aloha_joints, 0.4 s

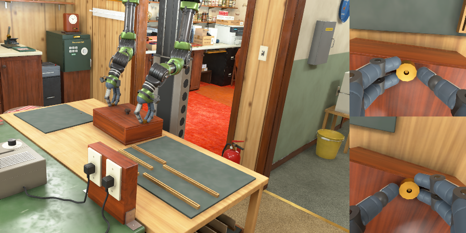R joints -35 10 84 -20 -58 -148, 514 48 111, 0 0 -100, -99 -15 0, 20, tips 0 -20 146, 12 17 147, -12 18 147. L joints 16 11 83 20 -58 148, 584 327 111, 0 0 -100, 98 -20 0, 20, tips 0 20 145, 12 -17 146, -12 -18 146. Torso joints 833. Base. Camera 1782 1246 675, -80 -50 -34, -55 83 9
[0.273, 0.183, 1.447, 0.357, -1.018, 2.575, 0.16, 0.000, 0.020, 0.145, 0.012, -0.017, 0.146, -0.012, -0.018, 0.146, -0.619, 0.169, 1.464, -0.346, -1.015, -2.588, 0.16, 0.000, -0.020, 0.146, 0.012, 0.017, 0.147, -0.012, 0.018, 0.147, 0.833, 0.000, 0.000, 0.000]

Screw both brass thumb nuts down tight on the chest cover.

[0.339, 0.310, 1.272, 0.682, -1.437, 1.751, 0.02, 0.000, 0.009, 0.142, 0.012, -0.010, 0.144, -0.012, -0.011, 0.144, -0.691, 0.287, 1.301, -0.678, -1.415, -1.781, 0.01, 0.000, -0.008, 0.142, 0.012, 0.009, 0.145, -0.012, 0.008, 0.144, 0.832, 0.000, 0.000, 0.000]
